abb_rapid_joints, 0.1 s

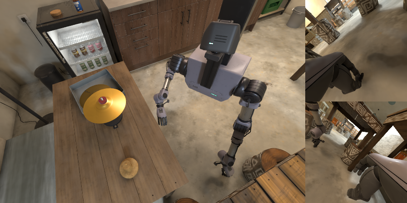R joints -50 26 129 65 -32 -60, 214 -215 326, 25 24 -94, 67 66 34, 48, tips 15 15 124, 23 78 125, 5 78 125, -14 79 122, -35 79 110. L joints -8 14 47 136 32 -75, 223 414 25, 1 1 -100, -42 -91 -2, 0, tips 12 -33 124, 21 -50 125, 5 -44 70, -11 -40 62, -27 -37 56. Torso joints 21. Base. Camera 714 108 1448, -45 -39 -81, -58 81 -7
T_ROB_R: MoveAbsJ [-50.1,25.9,128.6,65.4,-31.9,-60.5], vmax, fine, tool0;
T_ROB_R: g_MoveTo 48.0;
T_ROB_R: Set_thumb [14.8,15.0,124.4];
T_ROB_R: Set_index [23.3,77.9,125.5];
T_ROB_R: Set_middle [5.0,78.0,125.5];
T_ROB_R: Set_ring [-13.6,78.6,121.6];
T_ROB_R: Set_little [-34.8,79.0,109.6];
T_ROB_L: MoveAbsJ [-7.5,13.6,46.7,135.9,31.6,-74.6], vmax, fine, tool0;
T_ROB_L: g_MoveTo 0.0;
T_ROB_L: Set_thumb [12.4,-33.0,124.2];
T_ROB_L: Set_index [20.6,-49.5,125.0];
T_ROB_L: Set_middle [5.0,-43.7,70.1];
T_ROB_L: Set_ring [-11.4,-40.2,62.0];
T_ROB_L: Set_little [-27.1,-37.4,55.8];
Set_torso [20.7];
Set_base [0.0,0.0,0.0];

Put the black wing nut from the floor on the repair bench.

T_ROB_R: MoveAbsJ [-50.0,25.9,128.5,65.4,-31.9,-60.6], vmax, fine, tool0;
T_ROB_R: g_MoveTo 48.1;
T_ROB_R: Set_thumb [14.7,14.9,124.4];
T_ROB_R: Set_index [23.4,78.0,125.5];
T_ROB_R: Set_ring [-13.6,78.7,121.6];
T_ROB_R: Set_little [-34.5,79.2,109.6];
T_ROB_L: MoveAbsJ [-10.7,14.4,53.0,140.0,34.0,-78.3], vmax, fine, tool0;
T_ROB_L: Set_thumb [16.4,-39.1,123.2];
T_ROB_L: Set_index [20.6,-43.5,123.0];
T_ROB_L: Set_middle [5.0,-43.7,67.1];
T_ROB_L: Set_ring [-11.4,-40.2,59.0];
T_ROB_L: Set_little [-27.1,-37.4,53.8];
Set_base [-0.1,0.0,0.0];
